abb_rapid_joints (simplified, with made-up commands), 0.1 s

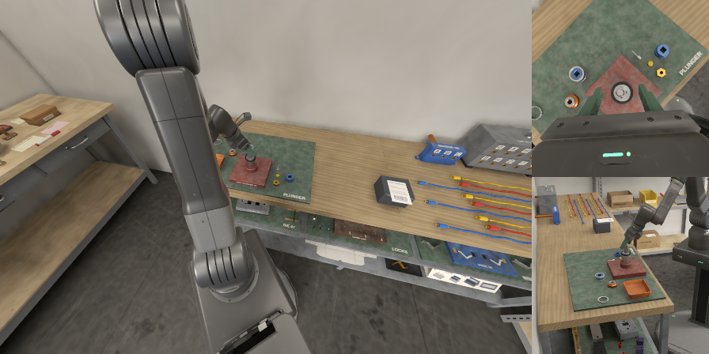R joints 13 32 108 -48 39 -72, 471 -248 170, 6 -50 -87, -99 -12 0, 65. Torso joints 532. Base. Camera -101 -36 708, 56 -29 -77, -46 -89 0
MoveAbsJ [13.1,32.4,107.8,-48.1,39.0,-72.1], v10, fine, tool0;
g_MoveTo 65.4;
Set_torso [531.7];
Set_base [0.0,0.0,0.0];

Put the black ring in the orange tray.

MoveAbsJ [13.2,32.7,108.1,-48.7,38.6,-71.5], v30, fine, tool0;
Set_base [0.1,0.1,0.0];
